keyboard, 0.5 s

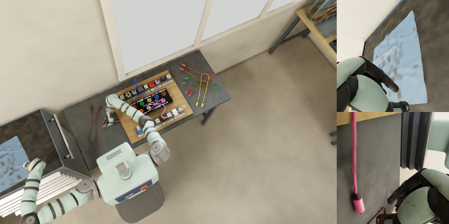R -334 1819 541, -63 71 -33, 46 0 -89, 11, tips 13 23 105, 12 56 105, 6 37 62. L -722 1632 186, -10 97 -24, 93 0 -37, 10, tips 13 -24 104, 13 -56 105, 5 -36 62. Base. Camera 2694, 7 94 33, 100 -7 0

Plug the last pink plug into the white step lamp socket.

R> d1 f24 w2 j1
